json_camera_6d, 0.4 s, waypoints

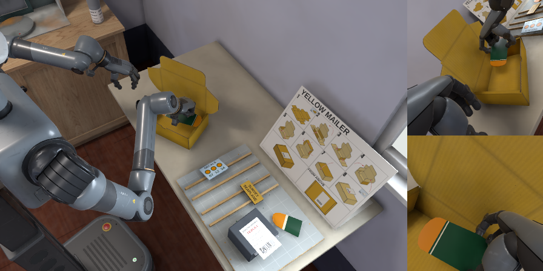R -81 -72 1377, 0 59 81, 59 -66 47, 30, tips 17 14 110, 27 77 110, 6 44 65, -13 42 58. L -309 -200 1401, 1 58 81, -99 14 -9, 36, tips 16 -20 123, 26 -73 124, 6 -73 124, -15 -73 121. Base. Camera 2019, 0 -59 -81
{"right": {"position": [-0.081, -0.072, 1.377], "rotation": [-0.807, -0.477, 0.349, 0.591, -0.656, 0.470], "gripper": 0.030, "thumb": [0.017, 0.014, 0.110], "index": [0.027, 0.077, 0.110], "middle": [0.006, 0.044, 0.065], "ring": [-0.013, 0.042, 0.058]}, "left": {"position": [-0.309, -0.200, 1.401], "rotation": [0.165, 0.800, -0.577, -0.986, 0.138, -0.091], "gripper": 0.036, "thumb": [0.016, -0.020, 0.123], "index": [0.026, -0.073, 0.124], "middle": [0.006, -0.073, 0.124], "ring": [-0.015, -0.073, 0.121]}, "base": [0.000, 0.000, 0.000]}

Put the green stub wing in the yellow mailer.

{"right": {"position": [-0.112, -0.069, 1.427], "rotation": [-0.783, -0.501, 0.368, 0.622, -0.637, 0.456], "gripper": 0.026, "thumb": [0.018, 0.017, 0.110], "index": [0.027, 0.075, 0.110], "middle": [0.006, 0.044, 0.066], "ring": [-0.013, 0.041, 0.058]}, "left": {"position": [-0.308, -0.200, 1.401], "rotation": [0.165, 0.800, -0.577, -0.986, 0.138, -0.091], "gripper": 0.036, "thumb": [0.016, -0.020, 0.123], "index": [0.026, -0.073, 0.124], "middle": [0.006, -0.073, 0.124], "ring": [-0.015, -0.073, 0.121]}, "base": [0.000, 0.000, 0.000]}
